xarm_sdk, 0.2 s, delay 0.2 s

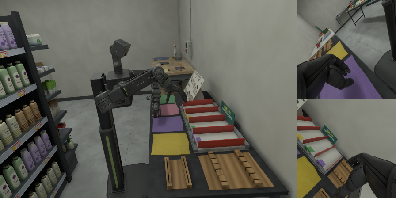R 358 -441 377, 0 0 -100, 100 0 0, 81, tips 13 -10 103, 18 89 104, 3 90 105, -11 90 102, -24 88 86. L 297 5 71, -1 0 -100, 21 98 0, 15, tips 12 -25 105, 18 -53 106, 3 -53 105, -11 -53 102, -23 -55 92. Base. Camera 114 -1381 782, 9 93 -37, 99 -14 -10
right.set_servo_cartesian([357.6, -441.4, 377.0, -179.9, 0.0, 90.0])
right.set_gripper_position(850)
right.move_thumb(12.5, -10.4, 103.3)
right.move_index(17.8, 89.0, 104.3)
right.move_middle(3.3, 89.6, 105.3)
right.move_ring(-10.5, 89.9, 102.2)
right.move_little(-23.7, 87.8, 85.8)
left.set_servo_cartesian([296.6, 5.3, 70.9, -179.9, -0.3, 168.0])
left.set_gripper_position(161)
left.move_thumb(12.4, -25.1, 104.8)
left.move_index(17.8, -53.0, 105.7)
left.move_middle(3.3, -52.9, 105.0)
left.move_ring(-10.6, -53.0, 101.7)
left.move_little(-23.3, -55.1, 91.5)
base.move(0.0, 0.0, 0.0)

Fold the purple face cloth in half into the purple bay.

right.set_servo_cartesian([358.9, -442.1, 376.4, -179.9, 0.0, 90.0])
left.set_servo_cartesian([297.5, -27.8, 71.5, -179.8, 0.1, 165.3])
left.move_index(17.9, -52.9, 105.7)
left.move_ring(-10.6, -53.1, 101.7)
base.move(-0.2, 13.9, 2.2)
